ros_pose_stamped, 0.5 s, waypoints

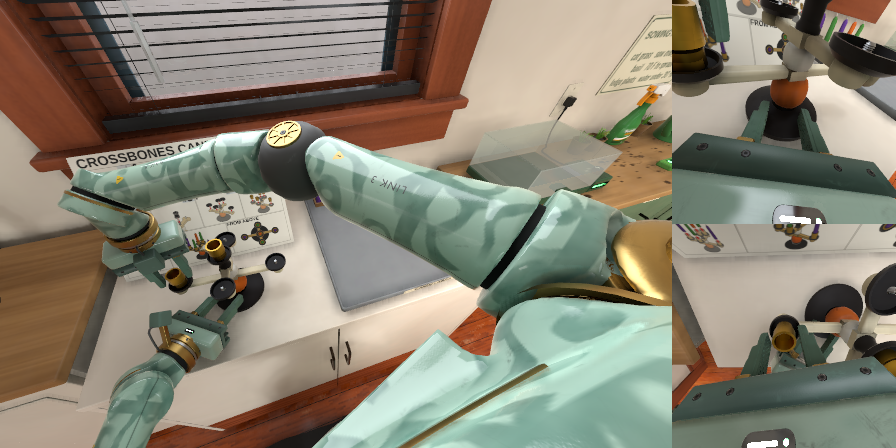R 558 63 110, 0 1 -100, -12 -99 -1, 39. L 500 0 27, 57 -76 -30, -80 -60 0, 41. Base. Head -37 48. Camera 152 -47 552, 54 -40 -74, -60 -80 0
right_pose: {position: {x: 0.5578, y: 0.0633, z: 0.1099}, orientation: {x: -0.998, y: 0.062, z: 0.000, w: 0.007}}
right_gripper: {position: 0.0390}
left_pose: {position: {x: 0.4995, y: -0.0003, z: 0.0270}, orientation: {x: 0.720, y: -0.361, z: 0.530, w: 0.266}}
left_gripper: {position: 0.0409}
base: {forward: 0.0000, left: 0.0000, turn_left: 0.000}
head: {pan: -0.639, tilt: 0.833}

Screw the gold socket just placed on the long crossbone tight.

right_pose: {position: {x: 0.5584, y: 0.0624, z: 0.1085}, orientation: {x: -0.993, y: 0.118, z: -0.001, w: 0.007}}
right_gripper: {position: 0.0000}
left_pose: {position: {x: 0.4993, y: -0.0008, z: 0.0180}, orientation: {x: 0.726, y: -0.365, z: 0.521, w: 0.261}}
left_gripper: {position: 0.0403}
head: {pan: -0.638, tilt: 0.834}
